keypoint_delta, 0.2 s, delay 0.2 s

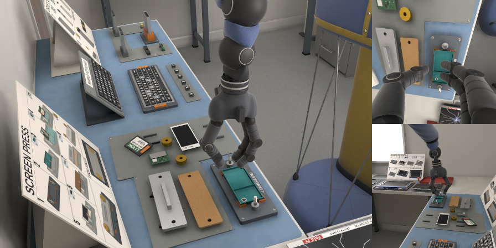R 62 622 738, -8 99 -12, 95 11 29, 25, tips 0 -24 176, 15 24 178, -15 24 178. Camera 703, -4 57 82, 100 7 0

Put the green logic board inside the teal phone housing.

R445504564467479459473496458t500498501i500500500m500500500
